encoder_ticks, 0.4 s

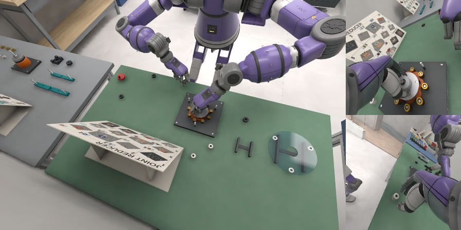R joints 69 54 -53 133 75 -67 -14, 350 -77 53, 0 0 -100, 17 99 0, 29, tips 15 25 124, 24 69 125, 6 69 125, -10 40 66. L joints 124 46 -115 114 66 -37 33, 493 72 55, 0 0 -100, -68 74 0, 32, tips 15 -22 124, 24 -69 125, 7 -69 125, -11 -43 56. Torso joints 419. Base. Camera 876 135 696, -42 -24 -88, -36 93 -8
2828,2667,1441,3564,2905,1282,1894,29,15,25,124,24,69,125,6,69,125,-10,40,66,3462,2571,743,3347,2797,1632,2428,32,15,-22,124,24,-69,125,7,-69,125,-11,-43,56,419,0,0,2048

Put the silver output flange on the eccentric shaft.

2828,2666,1440,3560,2907,1282,1890,29,15,24,124,24,69,125,6,68,125,-10,40,65,3455,2565,742,3337,2798,1634,2424,17,16,-43,118,23,-60,123,7,-60,122,-11,-43,56,419,0,0,2048
